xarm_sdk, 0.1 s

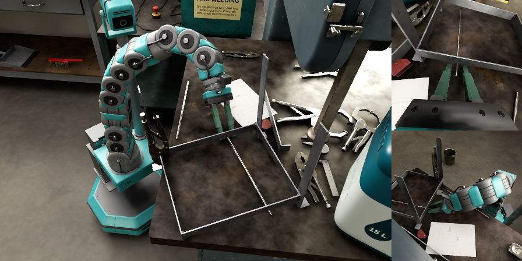R 554 162 975, 70 -25 -67, -33 -94 0, 26. Camera 963 -299 1637, -53 44 -73, 63 78 1
arm.set_servo_cartesian([553.5, 162.2, 974.6, 180.0, -47.9, -19.5])
arm.set_gripper_position(272)

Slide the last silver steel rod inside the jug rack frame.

arm.set_servo_cartesian([547.1, 163.9, 985.7, 180.1, -48.0, -19.7])
